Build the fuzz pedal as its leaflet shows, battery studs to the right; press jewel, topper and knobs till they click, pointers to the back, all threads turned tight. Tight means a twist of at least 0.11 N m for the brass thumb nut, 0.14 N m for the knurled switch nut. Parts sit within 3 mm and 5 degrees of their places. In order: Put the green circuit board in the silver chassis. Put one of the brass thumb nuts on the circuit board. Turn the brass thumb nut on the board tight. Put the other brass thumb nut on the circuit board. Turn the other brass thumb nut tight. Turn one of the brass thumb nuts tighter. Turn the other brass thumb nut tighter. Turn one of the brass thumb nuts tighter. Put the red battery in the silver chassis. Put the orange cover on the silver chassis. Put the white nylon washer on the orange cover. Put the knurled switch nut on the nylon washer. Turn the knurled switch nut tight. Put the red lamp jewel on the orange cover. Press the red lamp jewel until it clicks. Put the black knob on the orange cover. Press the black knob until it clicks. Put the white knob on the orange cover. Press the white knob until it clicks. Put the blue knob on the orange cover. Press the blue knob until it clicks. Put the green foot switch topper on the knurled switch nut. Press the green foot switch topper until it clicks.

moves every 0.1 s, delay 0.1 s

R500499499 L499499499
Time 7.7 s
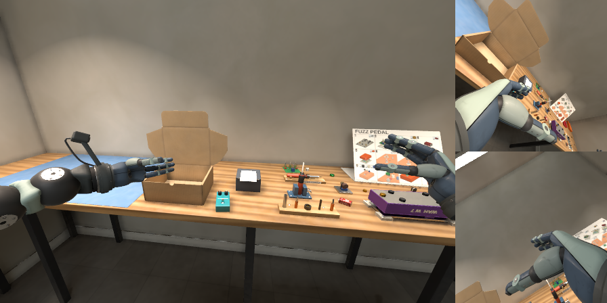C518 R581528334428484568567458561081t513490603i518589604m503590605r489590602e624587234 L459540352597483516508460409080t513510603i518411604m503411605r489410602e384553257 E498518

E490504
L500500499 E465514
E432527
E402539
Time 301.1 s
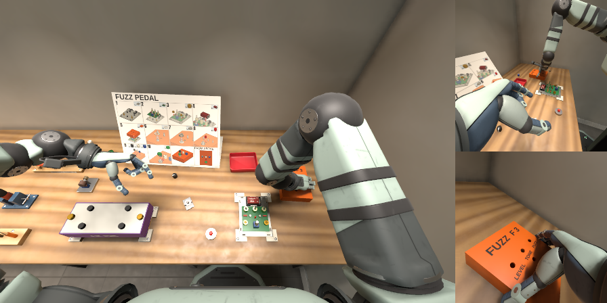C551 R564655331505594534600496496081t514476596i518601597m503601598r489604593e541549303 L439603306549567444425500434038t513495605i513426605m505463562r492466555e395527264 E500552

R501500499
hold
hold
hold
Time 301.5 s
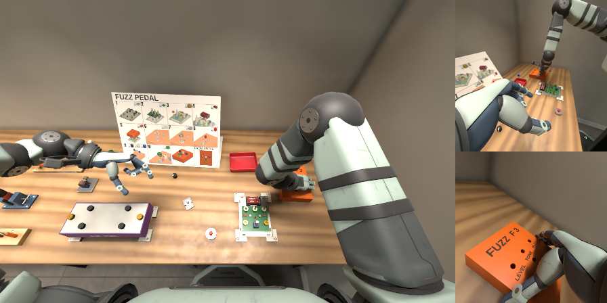C551 R564654331505594534600496496081t513476595i518601597m504601599r489604593e541548303 L438603306549567444425500434038t513495605i513426605m505463562r492466555e395527264 E500552

R501500499
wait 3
Rt499502501
Rt499501500i500497501m500499500
Rt500499500i500501500m500501500
Rr500501499
Rt500499499i500500499m500500499
Rt500499499i500500499m500501499r500502498
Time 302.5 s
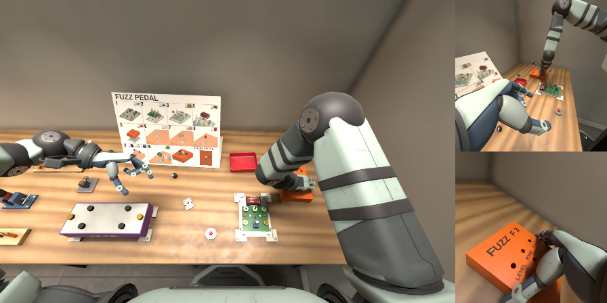C551 R564655331505594534600496496081t513475595i518603596m504602598r489605592e541548303 L438603305549567444425500434038t513495605i513426605m505463562r492466555e395527264 E500552

Rt500498498i500501498m500502498r500503498
Rt500495495i500505496m500506495r500505496
Rt500494494i499507494m500507494
Ri500506496r500503498
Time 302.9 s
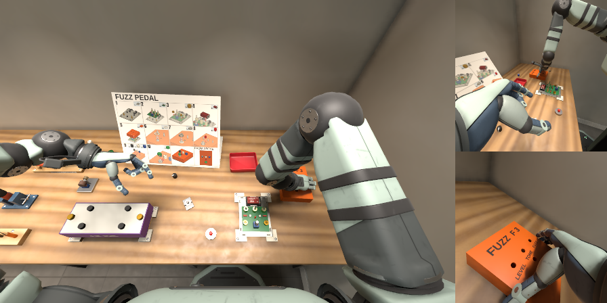C551 R564655331505594534600496496081t513470590i518607592m504608593r489609589e541548303 L438603305549567444425500434038t513495605i513426605m505463562r492466555e395527264 E500552

Rt500499499i500503498
Rr500501499
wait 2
R501498499
R501496499
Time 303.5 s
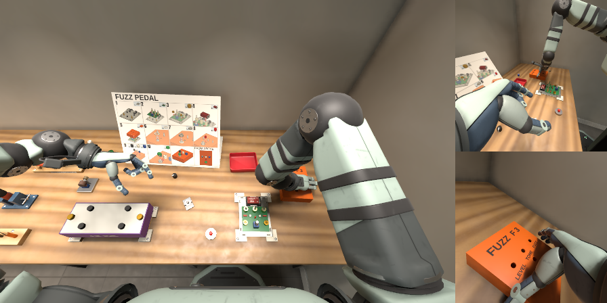C551 R564654331505594534600496496081t513469589i518610590m504610591r489611587e540548303 L438603305549567444425500434038t513495605i513426605m505463562r492466555e395527264 E500552

R500493499
R500489499
R501481499500498500500
R501475499500496500500
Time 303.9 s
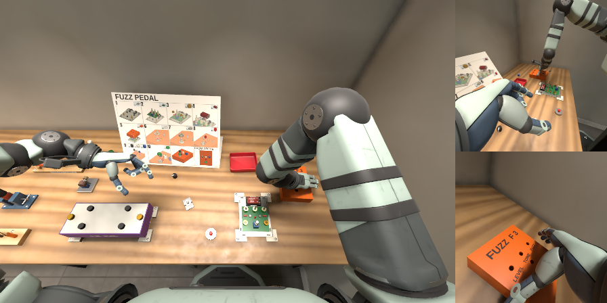C551 R564649331505594534600496497081t513469589i518610590m504610591r489611587e541543301 L438603305549567444425500434038t513495605i513426605m505463562r492466555e395527264 E500552

R501479499500491501500
R502487499500485501500
R503491499500482500500
R502493499500482500500
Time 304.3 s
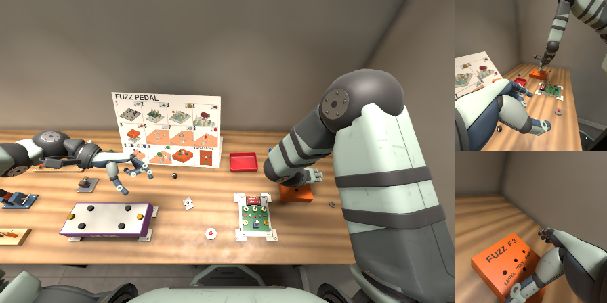C551 R564642331498594534598496517081t513469589i518610590m504610591r489611587e544536297 L438603306549567444425500434038t513495605i513426605m505463562r492466555e395527264 E500552

R502493499500482500500
R502493499500481500500
R502493499500482501500
R502493499500482501500
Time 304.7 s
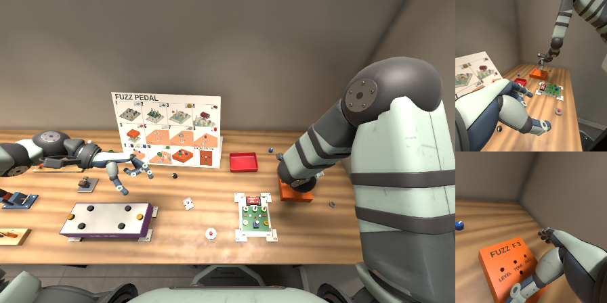C551 R564639331488594532590497543081t513469589i518610590m504610591r489611587e551531295 L438603305549567444425500434038t513495605i513426605m505463562r492466555e395527264 E500552

R502494499500481500500
R502494500500481500500
R502493500500482501500
R502493499500482501500
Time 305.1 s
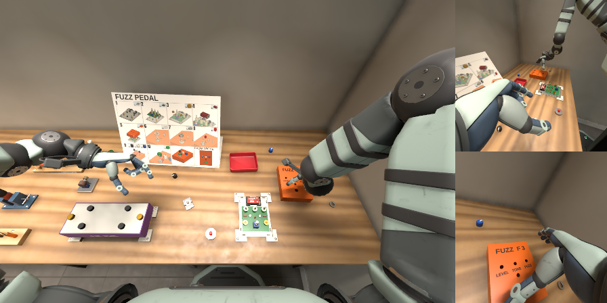C551 R564637331479594527575497566081t513469589i518610590m504610591r489611587e565527290 L438603306549567444425500434038t513495605i513426605m505463562r492466555e395527264 E500552

R501493499500481500500
R501493499500481500500
R501493499499481500500
R501494500499481500500
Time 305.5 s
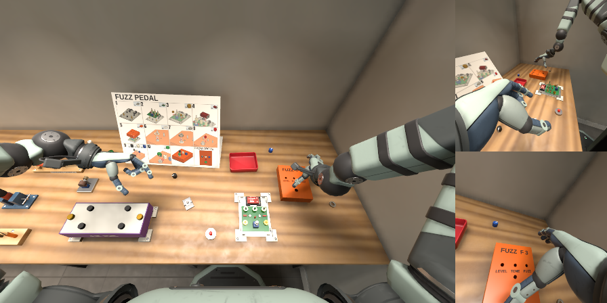C551 R564634331472594520554498584081t513469589i518610590m504610591r489611587e584526280 L438603306549567444425500434038t513495605i513426605m505463562r492466555e394527264 E500552

R501493500500481500500
R501493500500481500500e531507478
R501493499500481500500
R501493499500481500500
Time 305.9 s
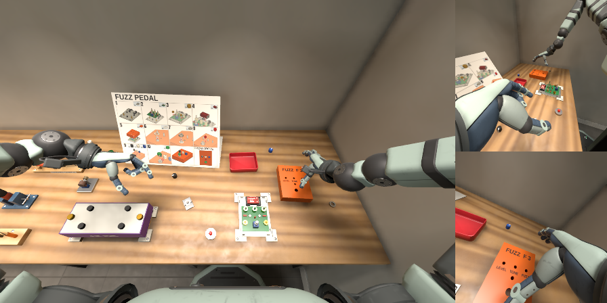C551 R564631332467594512528498596081t513469589i518610590m504610591r489611587e597528270 L438603306549567444425500434038t513495605i513426605m505463562r492466555e394527264 E500552

R500493499499481500500
R500494500500483500500
R500496500500490500500
hold
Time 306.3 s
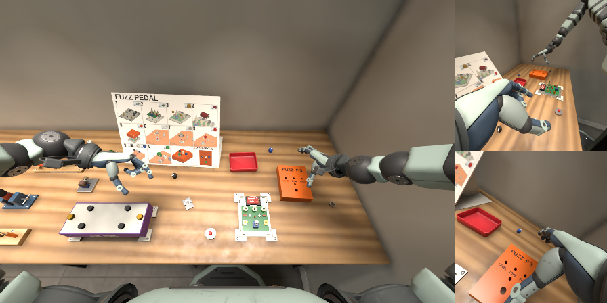C551 R564628332465594503505498600081t513469589i518610590m504610591r489611587e601529266 L438603306549567444425500434038t513495605i513426605m505463562r492466555e394527265 E500552

hold
hold
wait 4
R500497499500492500500
R500494500500484500500
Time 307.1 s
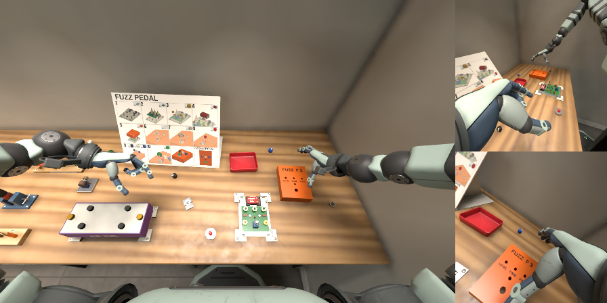C551 R564628331466594502503499600081t513469589i518610590m504610591r489611587e601529266 L438603306549567444425500434038t513495605i513426605m505463562r492466555e394527264 E500552

R500493500500482500500
R500493500500481500500
R500493500500481500500
R500493500500482500500
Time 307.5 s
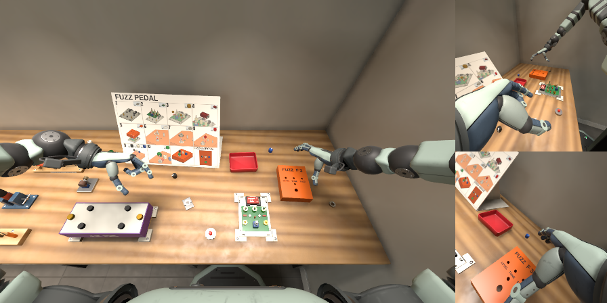C551 R563626332466594493475499597081t513469589i518610590m504610591r489611587e602530266 L438603306549567444425500434038t513495605i513426605m505463562r492466555e394527265 E500552

R500492500500482500500
R500492499500482500500
R499492499500482500500
R499493500499482500500
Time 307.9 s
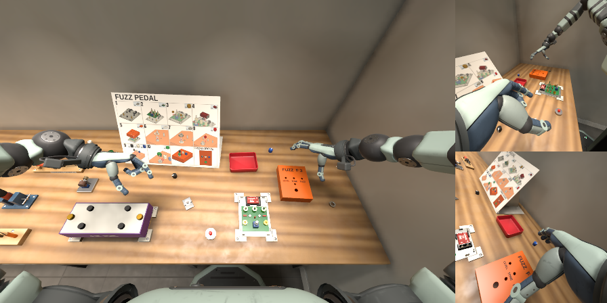C551 R564622332470594484449499586081t513469589i518610590m504610591r489611587e600530268 L438603306549567444425500434038t513495605i513426605m505463562r492466555e394527264 E500552

R499493500499482500500
R500493500500482499500
R500493499500483500500
R499495499500486500500
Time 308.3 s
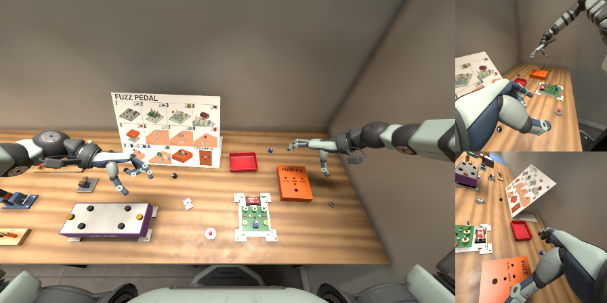C551 R564620332476594476427500569081t513469589i518610590m504610591r489611587e598531272 L438603306549567444425500434038t513495605i513426605m505463562r492466555e394527264 E500552

R499496499500490500500
R499496498500493500500
R496492493498496502500
R491487485495499503500
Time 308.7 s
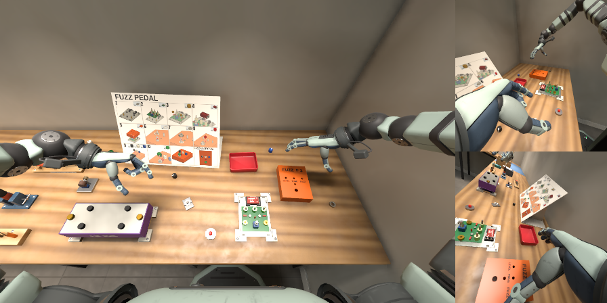C551 R563617330479593471418500557081t513469589i518610590m504610591r489611587e597531274 L438603305549567444425500434038t513495605i513426605m505463562r492466555e394527264 E500552

R486482476492500505500
R481479469490500507500
R478479465489501508500
R477480462488500509500
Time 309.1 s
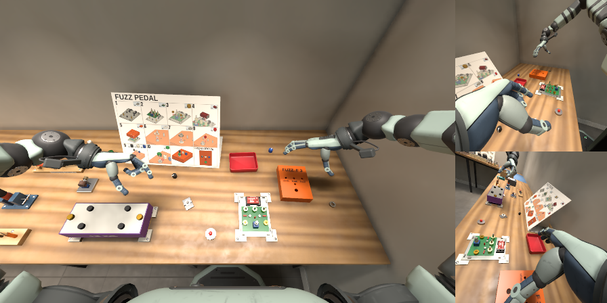C551 R556610320472587460418500557081t513469589i518610590m504610591r489611587e599527266 L438603305549567444425500434038t513495605i513426605m505463562r492466555e394527264 E500552

R476482461487500509500
R475485461487500509500e513504483
R477493465488500508500
R481500469490500507500
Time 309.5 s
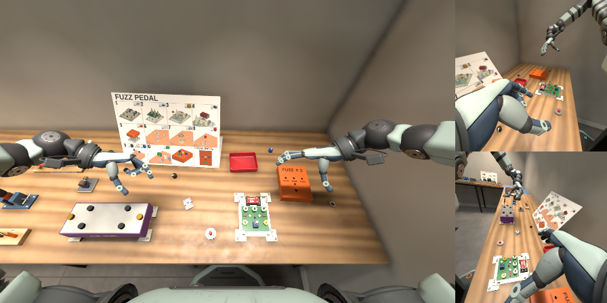C551 R543602301460572444418500558081t513469589i518610590m504610591r489611587e604528259 L438603306549567444425500434038t513495605i513426605m505463562r492466555e394527265 E500552

R486503476492500506500
R490503484494500504500
R495502492
hold
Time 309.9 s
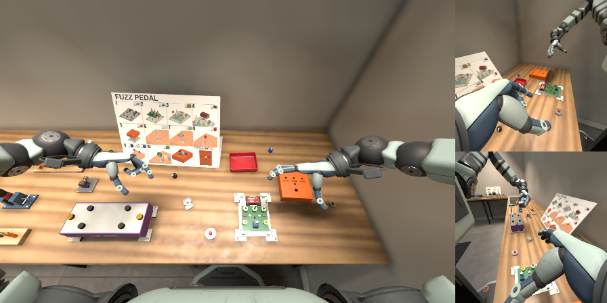C551 R539603294456564437418500558081t513469589i518610590m504610591r489611587e606530259 L438603306549567444425500434038t513495605i513426605m505463562r492466555e394527265 E500552

R500500498
hold
B499500500
B490501496
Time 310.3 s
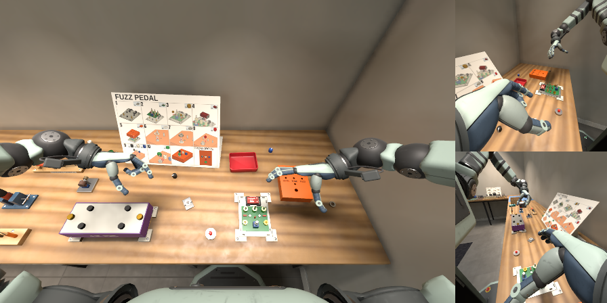C551 R538603294456564437418500558081t513469589i518610590m504610591r489611587e606530259 L438603306549567444425500434038t513495605i513426605m505463562r492466555e394527264 E500552

B475502490
B461503485
B454503482
B455503482
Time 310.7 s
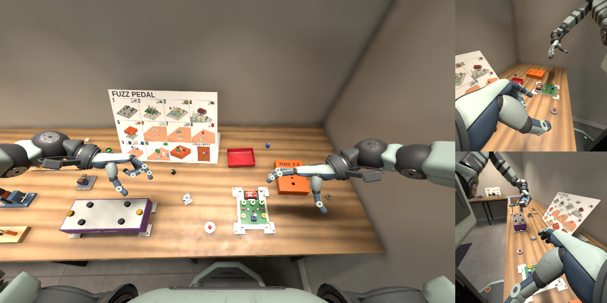C551 R538603292456564437418500558081t513469589i518610590m504610591r489611587e606530252 L438603304549567444425500434038t513495605i513426605m505463562r492466555e395526260 E500552

B465503486
B481502493
B495502493
B501504483
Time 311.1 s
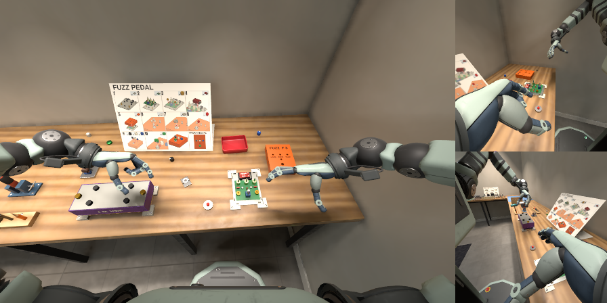C551 R538603295456565438418500558081t513469589i518610590m504610591r489611587e606531261 L438602307549567445425500434038t513495605i513426605m505463562r492466555e394528267 E500552

B501508466
B498511451
R500497493 B496514440
B496516434
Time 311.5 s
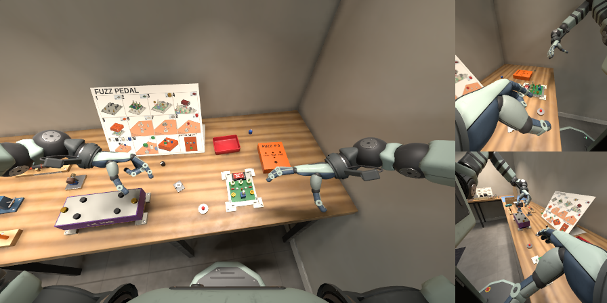C551 R538603293456564438418500558081t513469589i518610590m504610591r489611587e605530258 L438602305549567444425500434038t513495605i513426605m505463562r492466555e394527264 E500552

B497516434
B497515439
B498512448
B498509460
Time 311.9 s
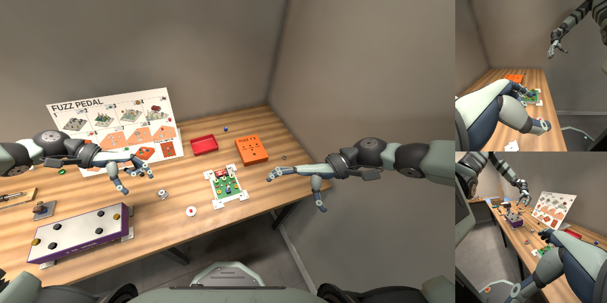C551 R539603294456564437418500558081t513469589i518610590m504610591r489611587e606530259 L438603306549567444425500434038t513495605i513426605m505463562r492466555e395527265 E500552

B499505477
hold
hold
hold
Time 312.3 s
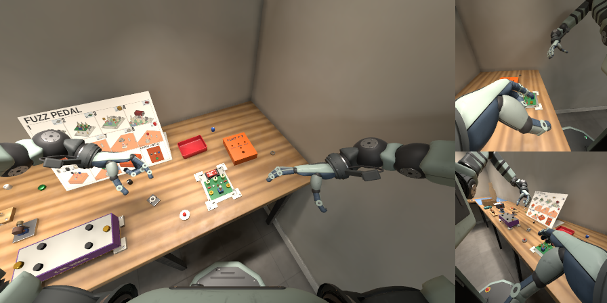C551 R538603294456565438418500558081t513469589i518610590m504610591r489611587e606530259 L438602306549567444425500434038t513495605i513426605m505463562r492466555e394527265 E500552

hold
hold
hold
hold
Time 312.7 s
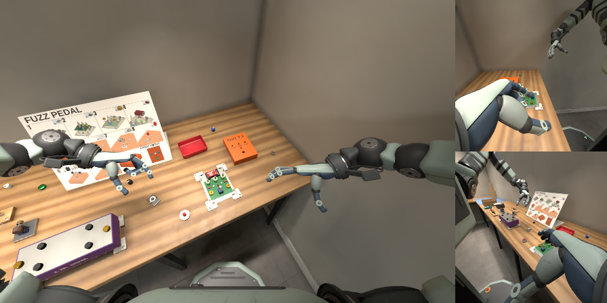C551 R538603294456565438418500558081t513469589i518610590m504610591r489611587e606530259 L438603306549567444425500434038t513495605i513426605m505463562r492466555e394527264 E500552

Rt500503503i499496504m499489504r500496503
Rt501510509i497488510m499457504r500473510
Rt500516512i495482512m501435486r501435497
Rt500517511i496483510m502444468r502432471
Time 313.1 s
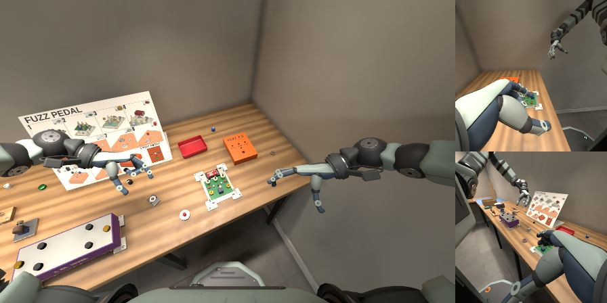C551 R538603294456565438418500558081t514477597i515600598m502567594r490578597e606530259 L438603306549567444425500434038t513495605i513426605m505463562r492466555e394527264 E500552

Rm503471471r501457462
Rr502486471
Rm500498495
Rt499501500m500499497
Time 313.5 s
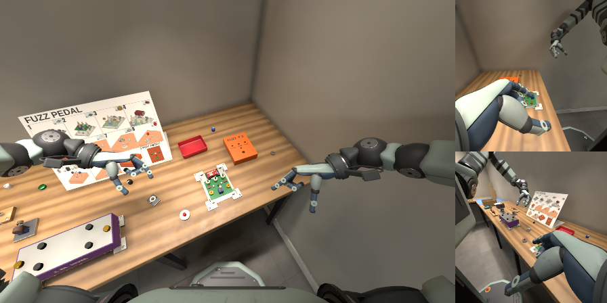C551 R538603294456565438418500558062t513489603i513589604m505538565r492534558e606530259 L438603306549567444425500434038t513495605i513426605m505463562r492466555e394527265 E500552

R500501503501501500500t499503501i500497501r500499498 L502501501500499500500t500498500i500503500
R499504512502502499500t500506502i500494502 L507504507500496500500t500496500i500505500
R498508522503504497500t500509501i500491501r500500499 L512508513500492500500i500505500
R498513534504507496500t500511501i500490501 L518511521500487501500t500497500
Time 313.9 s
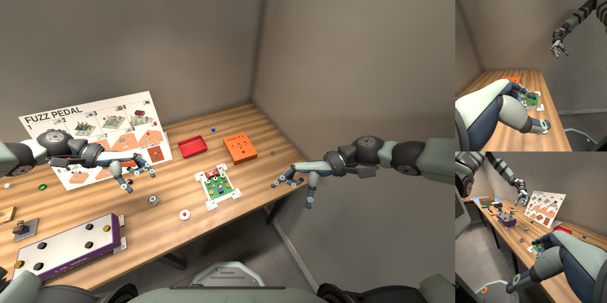C551 R538605300455567441420500560053t513495605i513583606m505537563r492534556e604531263 L441605309552567447429500429032t513492605i513431605m505463562r492466555e395528267 E500552

R497516543506509496500t500511500i500490500 L522514526501484501500t500497500i500502500
R496518546507510495500t500510500i500490500 L525516528501483501500t500496500i500505500
R496518546506510494500i500495500 L526516528500483501500t500501500i500501500
R496517546506509494500i500496500m500499499 L525516528500483501500t500499500i500499500
